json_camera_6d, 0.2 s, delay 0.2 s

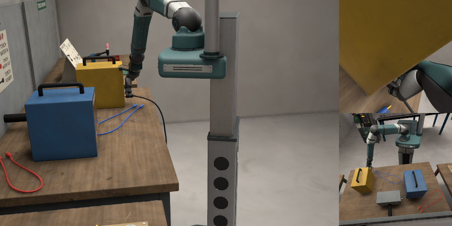R -229 -106 2174, -6 99 13, -26 -14 95, 15, tips 12 33 123, 22 64 125, 4 64 125. Base. Camera 1507, -3 -95 -32
{"arm": {"position": [-0.229, -0.106, 2.174], "rotation": [-0.963, -0.028, -0.269, -0.263, -0.141, 0.954], "gripper": 0.015, "thumb": [0.012, 0.033, 0.123], "index": [0.022, 0.064, 0.125], "middle": [0.004, 0.064, 0.125]}, "base": [0.000, 0.000, 0.000]}

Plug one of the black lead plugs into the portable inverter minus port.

{"arm": {"position": [-0.237, -0.103, 2.169], "rotation": [-0.960, -0.022, -0.279, -0.273, -0.140, 0.952], "gripper": 0.000, "thumb": [0.019, 0.065, 0.108], "index": [0.021, 0.043, 0.116], "middle": [0.005, 0.051, 0.120]}, "base": [0.000, 0.000, 0.000]}
